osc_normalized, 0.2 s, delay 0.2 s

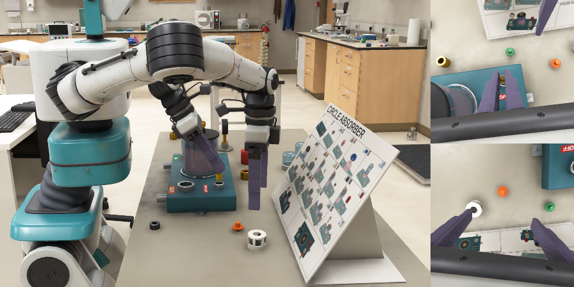R 434 -241 98, -1 0 -100, 35 94 0, 120. L 368 -77 107, 53 -5 -85, -9 -100 0, 11. Base. Camera 214 -1178 506, 12 95 -29, 99 -13 -1

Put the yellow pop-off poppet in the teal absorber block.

[0.000, 0.000, 0.000, 0.000, 0.000, 0.000, -0.88, 0.000, 0.001, -0.069, 0.000, 0.000, 0.000, 0.89, 0.000, 0.000, 0.000]
